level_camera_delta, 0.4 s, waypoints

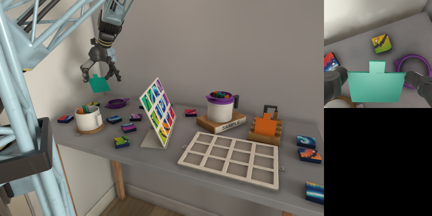R -322 240 990, -40 87 29, 73 11 68, 83, tips 0 -56 176, 30 98 175, 0 50 178, -30 105 172. Base. Camera 420, -2 39 92, 100 5 0

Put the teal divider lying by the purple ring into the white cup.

R502492477503458510485t500506500i500499500m500491499r500500500 B500500500
